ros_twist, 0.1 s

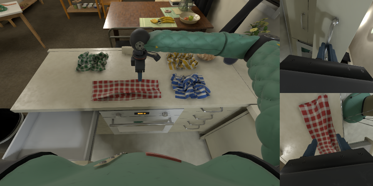R 589 1 1106, 0 0 -100, -100 0 0, 64. L 110 550 799, 95 3 -31, 31 -1 95, 11. Base. Head 0 55. Camera 127 3 1583, 57 0 -82, 0 -100 0

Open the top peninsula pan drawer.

right_twist: {linear: {x: 0.000, y: 0.000, z: 0.000}, angular: {x: 0.00, y: 0.00, z: 0.00}}
right_gripper: {position: 0.064}
left_twist: {linear: {x: -0.019, y: -0.001, z: 0.000}, angular: {x: 0.00, y: 0.00, z: 0.00}}
left_gripper: {position: 0.001}
cmd_vel: {linear: {x: 0.000, y: 0.000}, angular: {z: 0.00}}
head: {pan: 0.00, tilt: 0.00}
